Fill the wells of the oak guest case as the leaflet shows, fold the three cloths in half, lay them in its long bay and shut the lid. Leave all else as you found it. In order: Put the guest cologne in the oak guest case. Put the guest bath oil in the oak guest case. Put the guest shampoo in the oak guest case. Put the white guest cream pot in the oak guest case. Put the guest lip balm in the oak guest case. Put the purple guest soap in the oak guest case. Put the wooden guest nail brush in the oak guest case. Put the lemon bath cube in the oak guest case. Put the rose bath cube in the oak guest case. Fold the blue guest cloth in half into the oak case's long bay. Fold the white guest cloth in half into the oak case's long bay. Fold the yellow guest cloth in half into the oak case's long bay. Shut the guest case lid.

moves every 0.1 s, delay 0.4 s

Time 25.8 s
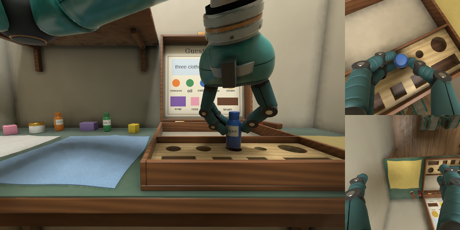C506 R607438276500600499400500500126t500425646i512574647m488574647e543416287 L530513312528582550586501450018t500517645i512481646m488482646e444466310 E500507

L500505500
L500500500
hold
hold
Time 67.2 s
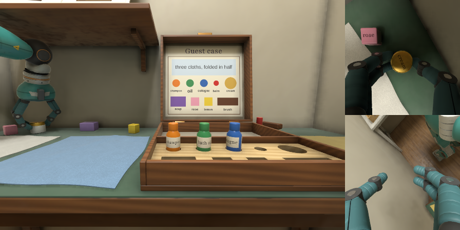C506 R614432245497580440424537554045t500465646i512528647m488528647e561431300 L385523370470593521558500582031t500524645i512476646m488476646e386463286 E500507

R484488499488513495500t500500501i500504501m500504501
R483488501488514495500i500504501m500504501
R483488503488514495500
R482489505488514494500
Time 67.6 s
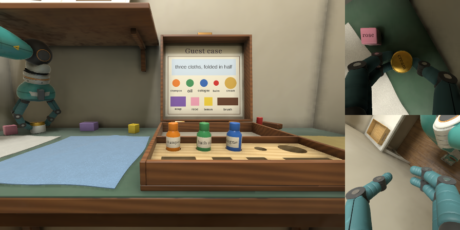C506 R608426241489569428439553560032t500473645i512522646m488522646e565437303 L386523370470593521558500582031t500524645i512476646m488476646e386463285 E500507

R481491507489513494500
R481492510489513494500
R481493512489514494500
R481494514489514493500e505517503
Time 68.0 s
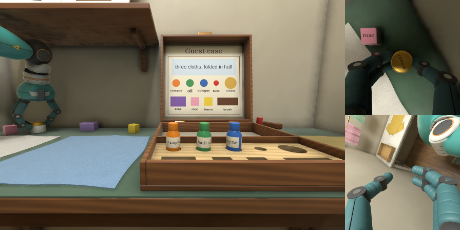C506 R601420242479556420456568559035t500473646i512525647m488525647e569444305 L386523370470593521558500582031t500524645i512476646m488476646e386463285 E500507

R481495515489514493500
R480497517489514493500
R481499519489514493500
R482501521490513493500
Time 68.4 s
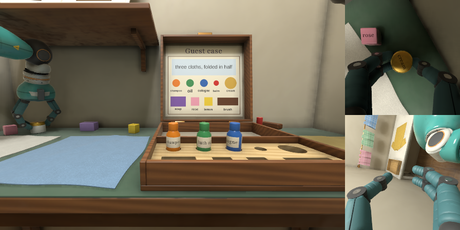C506 R592417246467545417475581554036t500473646i512526647m488526647e573452307 L386523370470593521558500582031t500524645i512476646m488476646e386463285 E500507

R482502521490513492500
R482504522490514492500
R484505523490514492500
R485507525490513492500e526521494
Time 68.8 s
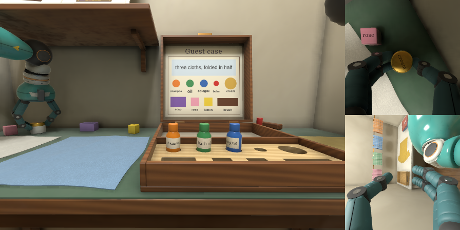C506 R583415254455535418495591542036t500473646i512526647m488526647e576460307 L385523370470593521558500582031t500524645i512476646m488476646e386463285 E500507

R485509525491513491500e537523489
R486511526491513491500e542522484
R488512525491513491500e537517483
R489514526490513490500e532514483
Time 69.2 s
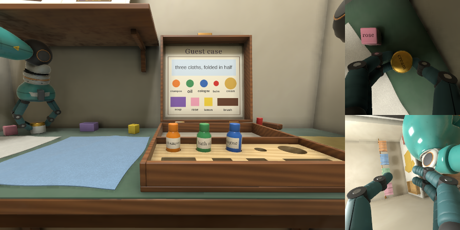C506 R575417266442529424515596525036t500473646i512526647m488526647e583470306 L386523370471593521558500582031t500524645i512476646m488476646e386463285 E500507

R490514525491512491500e528509484
R494509516495508494500
R498503505
hold
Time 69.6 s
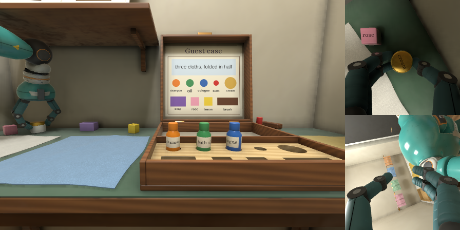C506 R569422277432528432533594506036t500473646i512526647m488526647e599478299 L386523370471593521558500582031t500524645i512476646m488476646e386463285 E500507

hold
R499503504499502499500 L505496496501501502500
R497506508497505497500e509502494 L511492491503503504500
R496509512496506495500e513502491 L519492487504506504500
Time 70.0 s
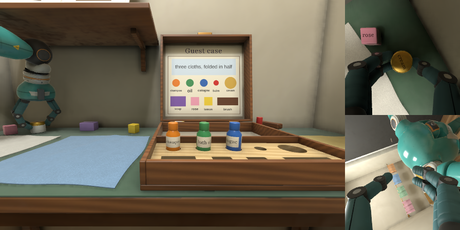C506 R567425282429528435538593499036t500473646i512526647m488526647e603478297 L386523370471593521558500582031t500524645i512476646m488476646e386463286 E500507

R496511515495507494500e512501492 L525494483503508503500
R495513518494509493500e511503492 L529496480502509503500
R495514519494510493500e512502491 L531497479503510504500
R496515520494510492500e512502490 L533497479503510504500
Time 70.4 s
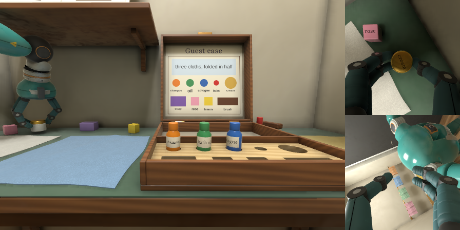C506 R566427284427529438541591495036t500473646i512526647m488526647e605479296 L389521368468591524560500580031t500524645i512476646m488476646e384462284 E500507

R497516520493510492500e514499489 L534498479502510502500
R498517520493511491500e517496486 L534497479501510501500
R499517520493511491500e518492485 L534496480500511500500
R500517520494511491500e517492484 L534496481499511500500
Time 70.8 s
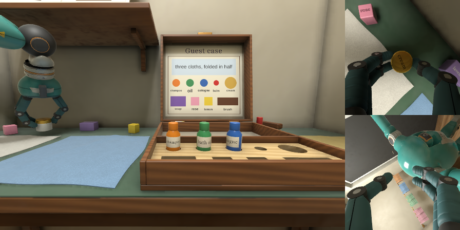C506 R563433293422532446549585479036t500473646i512526647m488526647e611480291 L403519359467588535573500569031t500524645i512476646m488476646e379459278 E500507

R500518520494510491500e515491485 L534497481499511500500
R500518519494510491500e513489487 L535496482500511500500
R501519519494510491500e512489487 L534496483500511500500
R501519519494511491500e510489489 L534495483499511500500
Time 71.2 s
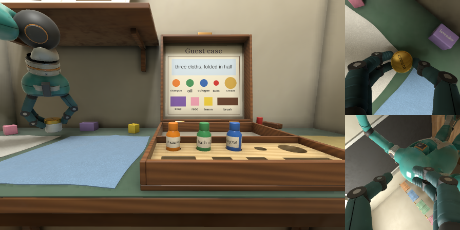C506 R563440301419536453555576464036t500473646i512526647m488526647e617479286 L417517351472587540582500558031t500524645i512476646m488476646e379458276 E500507

R501519519494511491500e506493493 L535495484499511500500
R501518518494510491500 L536493485498511499500
R502518518494510491500 L535491486497510499500
R503518518494511491500 L535490486497510499500
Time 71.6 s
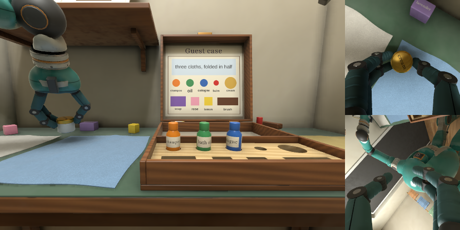C506 R563449311419545463558562447036t500473646i512526647m488526647e623473279 L434515342479587544591501542031t500524645i512476646m488476646e381457279 E500507

R504519517495511491500 L535489487497510499500
R505519517495511490500 L535487487497510499500e517492514
R506518517495511490500 L535488487497510500500e519491515
R507517516494510491500 L535489488498510500500e520492515
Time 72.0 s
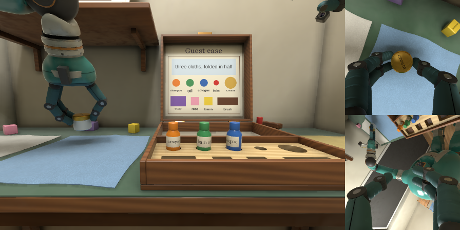C506 R564456318420551470557550435036t500473646i512526647m488526647e624472279 L447512336486589544596501529031t500524645i512476646m488476646e385456283 E500507

R507518516494510491500 L536489489497510499500
R507517516495511491500 L537490491497510499500
R507516515496512491500 L537492491497510499500
R508516514496511491500 L538494492498508499500
